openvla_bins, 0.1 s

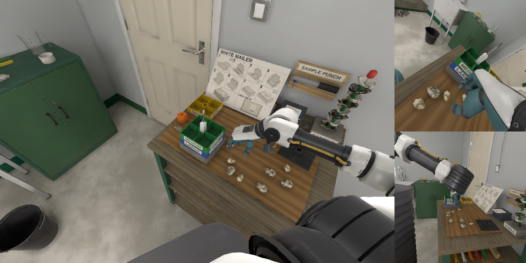R 164 75 715, -1 66 75, -91 -32 27, 25, tips 15 18 124, 16 73 125, 6 44 74, -10 40 66, -21 39 59. Base. Head -24 49. Camera 694, 0 -65 -76

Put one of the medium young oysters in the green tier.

125 139 127 127 128 126 78 128 128 128 128 128 128 128 128 128 128 128 128 128 128 129 128 128 128 128 128
